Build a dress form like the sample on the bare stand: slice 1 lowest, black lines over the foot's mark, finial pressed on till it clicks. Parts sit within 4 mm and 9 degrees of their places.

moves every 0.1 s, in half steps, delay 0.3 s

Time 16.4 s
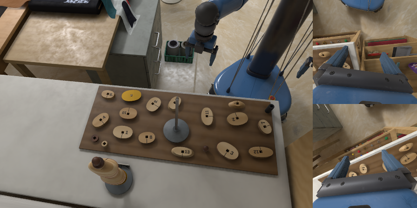C561 R534683404500600500590500457094e583643464 L640683374500600500590500457094e691648431

hold
B502499499
B506497497
B512494495
B518491493
B523488490
B527486488
B530485486
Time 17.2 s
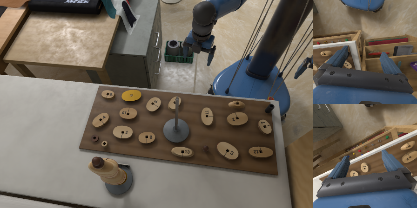C561 R530683404500600500590500456094e581643463 L636683372500600500590500456094e688648429

B533484486
B534483485
B533483485
B531484486
B529486488
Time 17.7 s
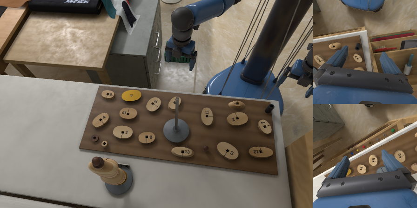C561 R511683399500600500588500452094e566643456 L615683362500600500588500452094e672648417

B526487489
B521489490
B516492492
B510495495
B505498498
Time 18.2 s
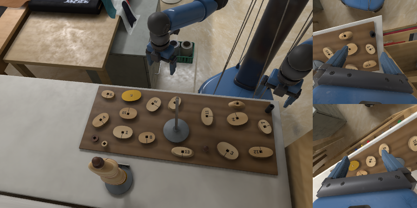C561 R492684395500600500585500448094e550643450 L594684354500600500585500448094e653648405

hold
hold
hold
hold
hold
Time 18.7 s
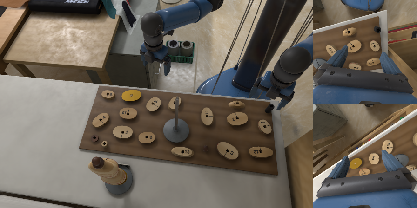C561 R488683395500600500585500447094e545643448 L590683352500600500584500447094e647648402

hold
R500508500e500508500 L500508500e500508500
R502522501e500524500 L502524501e500524500
R502538501e500538500 L502538501e500538500
R500548500e500542500 L500548500e501542502
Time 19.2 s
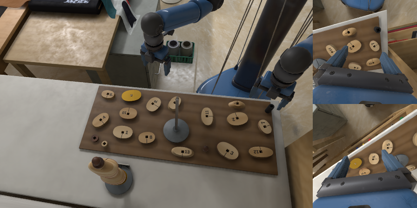C561 R488684395500600500585500447094e545643448 L589684352500600500585500447094e647648402

R498550499e501542502 L498550499e502542501
R500546500e500542500 L500546500e500542500
R500538500e500542500 L500538500e500542500
R500526500e498540499 L500526500e497540497
R500510500e498524499 L500512500e498524499
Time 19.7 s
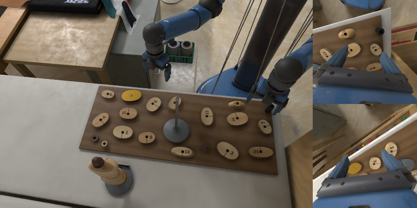C561 R488696395500600500585500447094e545652448 L590696352500600500585500447094e648657402

hold
R500500500
L502500501
hold
L502500499502498501460
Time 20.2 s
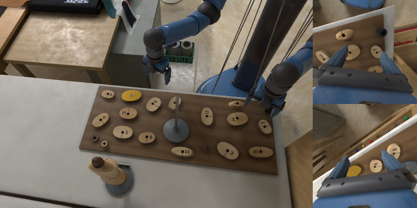C561 R488700395500600500585500447094e545660448 L590700352500600500585500447094e647665402

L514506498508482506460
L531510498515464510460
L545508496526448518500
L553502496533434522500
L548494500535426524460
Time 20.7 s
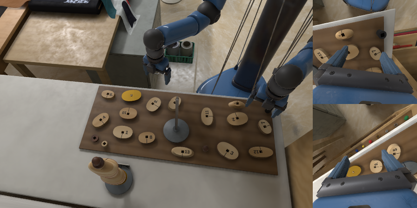C561 R488701395500600500585500447094e545660448 L592701352497600504589505455094e648665402

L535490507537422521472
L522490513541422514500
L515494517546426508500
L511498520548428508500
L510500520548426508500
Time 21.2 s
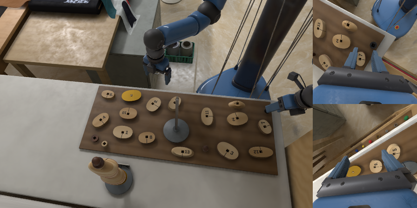C561 R488700395500600500585500447094e545660448 L603700352467591523593527525040e658667406

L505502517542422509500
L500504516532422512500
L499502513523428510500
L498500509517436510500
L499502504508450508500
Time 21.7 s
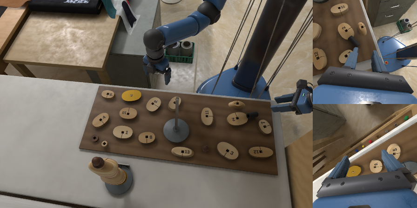C561 R488701395500600500585500447094e545660448 L606700357439576525548509587040e663667416

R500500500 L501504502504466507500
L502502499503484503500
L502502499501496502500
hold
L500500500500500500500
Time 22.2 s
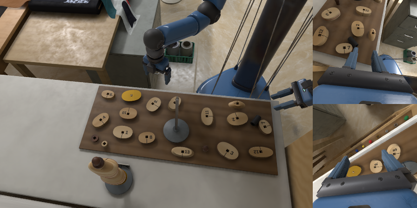C561 R488700395500600500585500447094e545660448 L606701359427568501502500600040e667665435

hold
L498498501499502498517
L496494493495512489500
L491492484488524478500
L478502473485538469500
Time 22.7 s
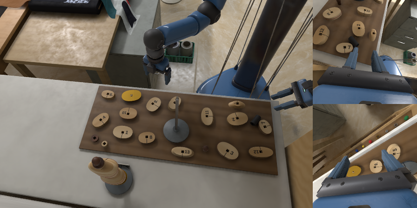C561 R488700395500600500585500447094e545660448 L606701358427568501501500600040e667665436

L465514464485550460500
L459516461482556457500
L458512466482556455500
L461512477483548461500
L465514487487540468500
